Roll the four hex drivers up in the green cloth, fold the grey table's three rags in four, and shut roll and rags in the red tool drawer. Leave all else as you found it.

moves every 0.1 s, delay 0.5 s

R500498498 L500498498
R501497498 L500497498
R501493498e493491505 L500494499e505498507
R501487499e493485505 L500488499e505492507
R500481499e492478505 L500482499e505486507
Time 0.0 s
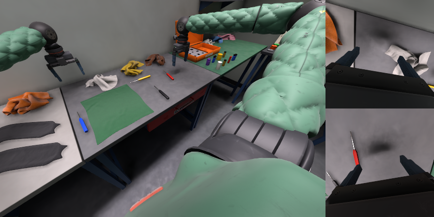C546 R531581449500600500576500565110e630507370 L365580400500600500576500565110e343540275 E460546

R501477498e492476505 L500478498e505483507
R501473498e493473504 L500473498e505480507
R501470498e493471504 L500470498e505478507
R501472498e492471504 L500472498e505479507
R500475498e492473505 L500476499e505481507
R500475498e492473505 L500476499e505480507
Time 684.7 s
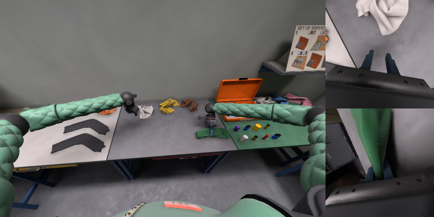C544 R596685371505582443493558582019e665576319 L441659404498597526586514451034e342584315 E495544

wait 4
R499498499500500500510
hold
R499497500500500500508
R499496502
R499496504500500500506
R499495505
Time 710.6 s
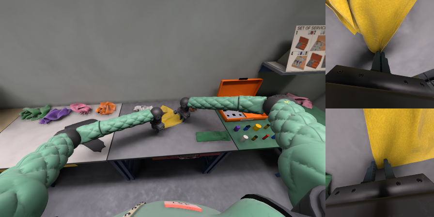C544 R544689412500600500441500581024e639582343 L489683377500600500574500432002e376621323 E495544

hold
R499501499500500499503
R499501499500500499495
R499501500500500500500
hold
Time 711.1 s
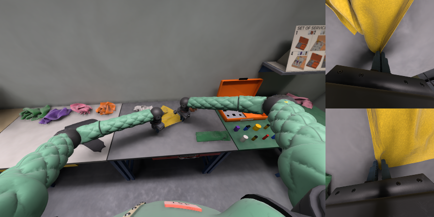C544 R544689412499600500442500581005e638582344 L490683378500600500574500432002e376621323 E495544

hold
hold
hold
hold
hold
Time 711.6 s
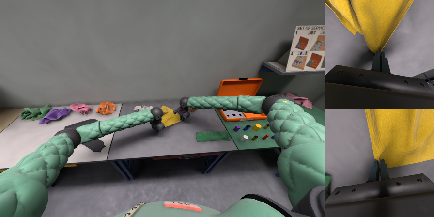C544 R544689413499600500442500581002e638583344 L490683378500600500574500432002e376621323 E495544

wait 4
R500497499 L499497499500501500500
R501492498500501500500 L499493499500503500500
R501483498500503500500 L498488500500507500500
R501475497500505499500e501491502 L498482501500510500500
R501468496500506499500e503486502 L498477503500512500500
R500464496500506500500 L497473504500514500500
R500463497500506500500 L496473505500515500500
R500465496500506500500 L496472506500514500500
R500465496500506500500 L496471507500513500500
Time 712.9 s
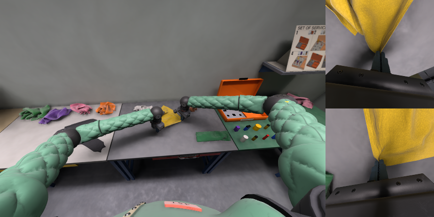C544 R544685412499600500444500583002e640580343 L489680377500600499569499428002e375619324 E495544

R499465497500506500500 L495470507500512500500
R498465497500507499500e499486504 L494469509500510500500
R497464497500508500500 L492467512500508500500
R496465497499508500500 L491466513500507500500
R495465497499507500500 L489465514500507500500e496478509
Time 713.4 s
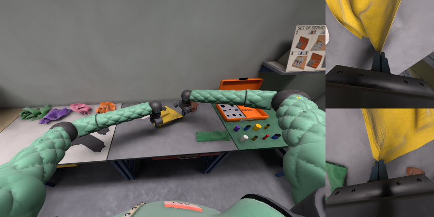C544 R545668411499600500453499588002e645572341 L488667381500600500550500413002e373610329 E495544

R493467498500507500500 L488466514500507500500
R492467498500507500500 L486466515500508500500
R492469497500507499500 L486467513500508500500
R491469496500507500500 L485468512500507500500
R489470496500507500500e492490508 L484470510500506500500
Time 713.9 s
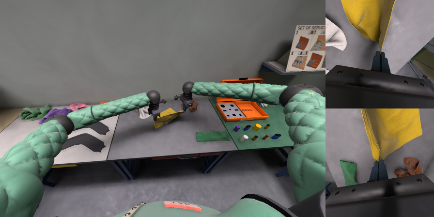C544 R544651410500600500465500594002e647565341 L485651387500600500535500406002e370600333 E495544

R486470496500506500500 L481471508500506500500
R481471495500504500500 L477472507500505500500
R477471494500504500500 L473471507500504500500
R474473494500504500500 L471473506500504500500
R470474494500505500500 L468473505500505500500
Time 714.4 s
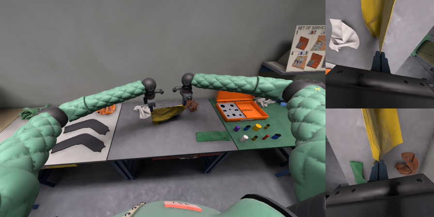C544 R540635409499600500477500597002e646559342 L478635394500600499523499403002e366590334 E495544

R468478493500505499500e474494519 L468478503500505500500
R467480494500504499500e472492520 L466480502500504500500
R467485495500503500500 L467485500500503500500e483490489
R468491495500503500500 L467491498500503500500
R468492496 L467492497
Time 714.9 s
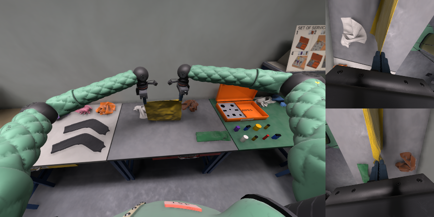C544 R530621407499600500485500599002e640555347 L466621398500600499515499401002e358582331 E495544

R468495496 L467496495
R467495496 L467495496
R467495496 L466495496
R465496496 L465496496
R465496496e464502516 L465497496
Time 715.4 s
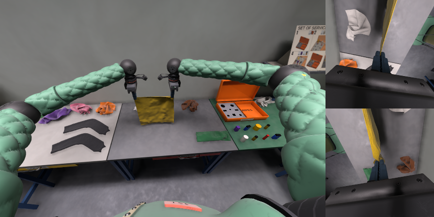C544 R514614404500600500491500600002e629551355 L449614399500600500508499400002e348577323 E495544

R464497496e464502515 L464497496
R463497495500500501500e464502514 L464496496
R466498496 L467497496
R471498496 L471497496
R480498497 L479497497
